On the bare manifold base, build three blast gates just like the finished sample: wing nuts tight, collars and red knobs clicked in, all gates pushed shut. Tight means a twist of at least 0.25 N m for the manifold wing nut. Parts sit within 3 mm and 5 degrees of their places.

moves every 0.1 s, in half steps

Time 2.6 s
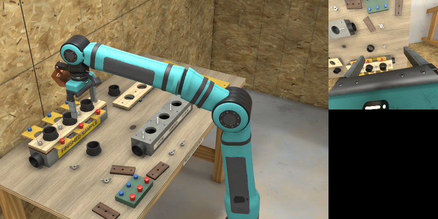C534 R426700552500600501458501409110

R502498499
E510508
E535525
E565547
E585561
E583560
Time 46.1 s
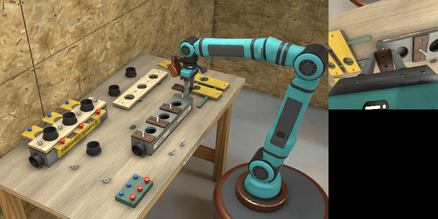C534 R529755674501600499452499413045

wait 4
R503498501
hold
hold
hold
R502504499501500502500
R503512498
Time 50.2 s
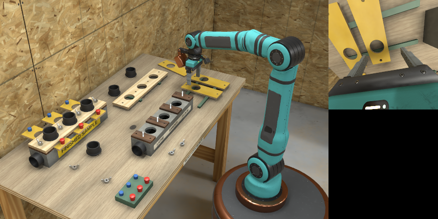C534 R538768721500600499449499414094

R508548533
R503524512
R502510503
hold
hold
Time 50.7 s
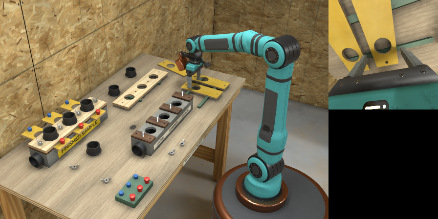C534 R539775726500600500448500415094

hold
R501510494
R501522494
R501532494
R501532497
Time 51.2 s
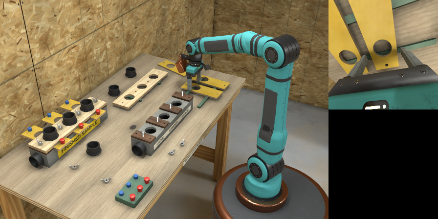C534 R539779725500600500448500415094

R501524497
hold
R501504497
hold
R502498499500500500460
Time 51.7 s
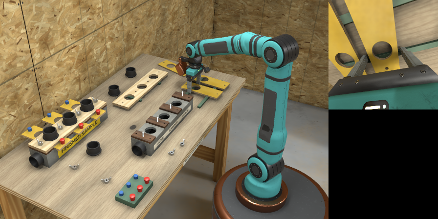C534 R539782725500600500448500415094

R502496499500500500460
R502496499500500500460
R501498497500500500460
R501498497500500500490
R501498497500500500490
R502496499500500500490
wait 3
R499498498
hold
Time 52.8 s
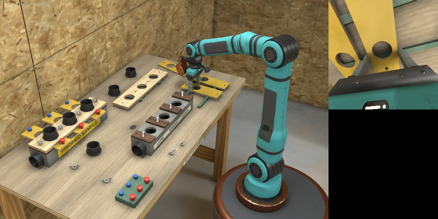C534 R539782725500600500448500415077

hold
hold
hold
R501486497
R500472496
R491446485
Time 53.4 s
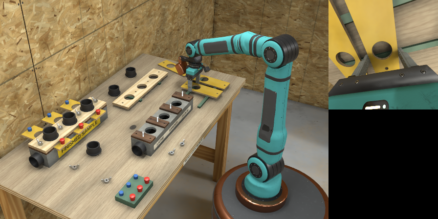C534 R539780725500600500448500415077

R480424468
R463406448500498500500
R451398432
R439400420
R433406412500498500500
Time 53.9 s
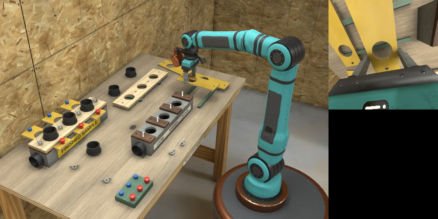C534 R531762715500600500449500414077

R426422404
R422436397498498501500
R419458390498498501500
R415478388497496499500
R414498386
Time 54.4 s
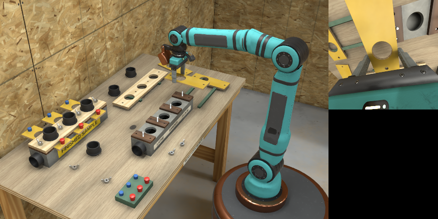C534 R515750694500600501450501413077

R414514388
R425534400498498501500
R440550419
R461552446
R478544469
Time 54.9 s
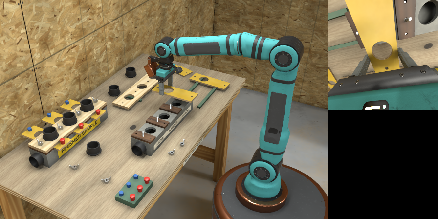C534 R500757675500600500451501413077

R489526485
hold
R501502497
hold
hold
hold
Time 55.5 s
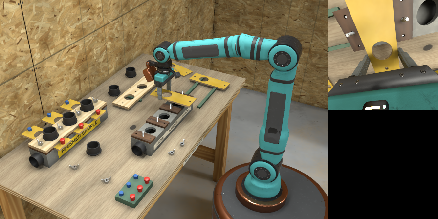C534 R499761673500600500451500413077

R502506499
R503514498500498500500
R504522500
R504524500
R502522499
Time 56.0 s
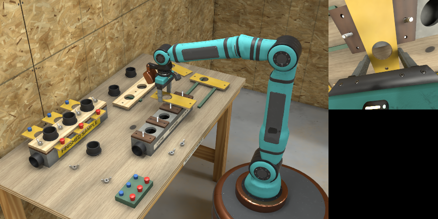C534 R499765673500600500452500412077

R502518499
R502514499
R502510499
hold
hold
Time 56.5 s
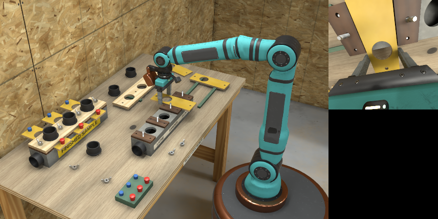C534 R499767673500600500452500412077

R502500499500500500510
hold
hold
hold
R502496499
R502488499
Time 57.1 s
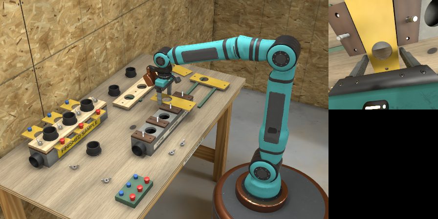C534 R499768673500600500452500412087

R504478503
R511460512
R522450527
R537456551500502500500
R551468572
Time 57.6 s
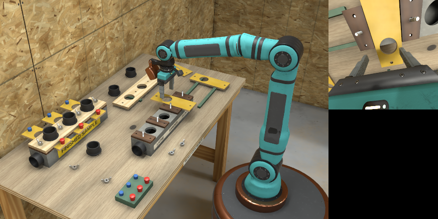C534 R503760679500600500452500412087

R564484592500504500500
R574492605
R581496611
R582498612502502499506
R582498612502504499500
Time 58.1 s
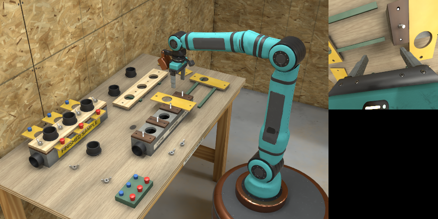C534 R518759701500600499450499413094

R581498613
R582498612
R581500613502502499500
R581506612502504499500
R580514611
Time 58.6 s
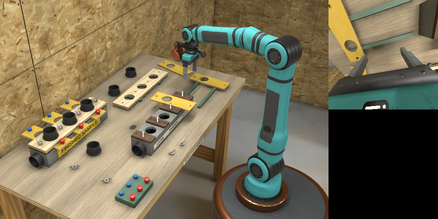C534 R535759724499600499448499415093

R577530608
R573546603502502499500
R568562594
R561568582
R547560563502502499500
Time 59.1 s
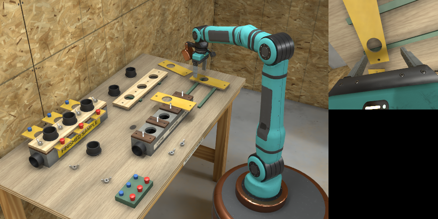C534 R549770745500600499447499415093

R532544544
R517524523
hold
hold
hold
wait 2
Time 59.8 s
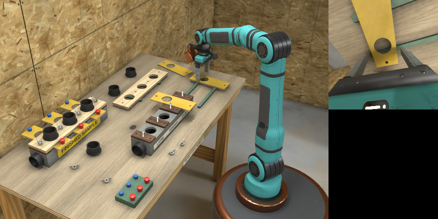C534 R552775749500600499446499416093

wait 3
R501510494
R500522493
R500532493
R500530496
R501522497
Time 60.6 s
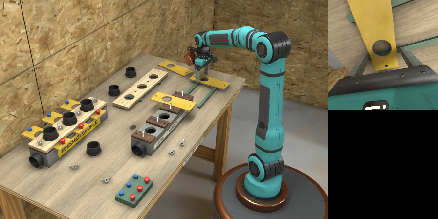C534 R552780749500600499446499416093

R501512497503500501500
hold
hold
R502498499500500500500
R502498499500500500460
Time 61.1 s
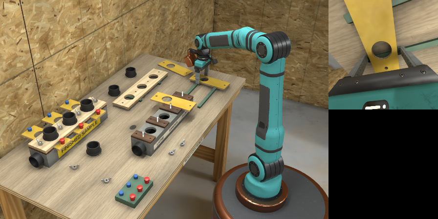C534 R552781748500600500446500416093

R502498499500500500460
R501496497500500500460
R501496497500500500490
R501496497500500500490
R501498497500500500490
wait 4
R500486496
R495474489
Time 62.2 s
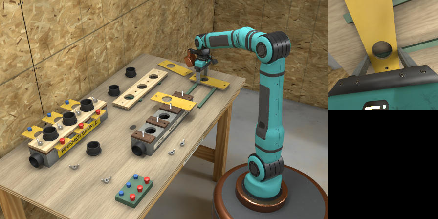C534 R552781748500600500446500416077

R483450473
R471430455
R459414436500498500500
R450406423
R445408414
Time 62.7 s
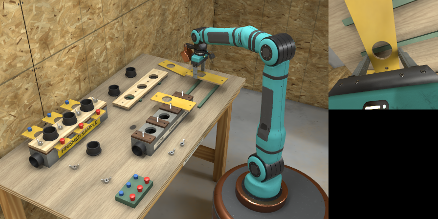C534 R546768739500600500447500415077

R441410410
R436424403498498501500
R431436397
R426458390
R425474387500498500500
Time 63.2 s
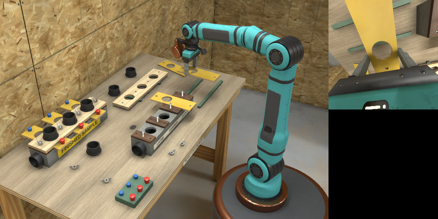C534 R532753719500600500448500415077

R423488383
R423494383498496501500
R424498383
R422498383
R423498383498498501500
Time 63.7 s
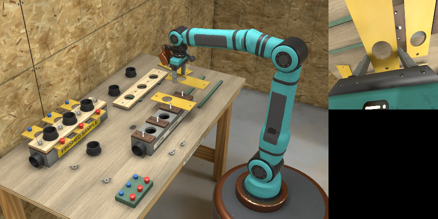C534 R516752695500600501449501414077

R422498384
R422500384498498501500
R422500383
R422500383498498501500
R423498383
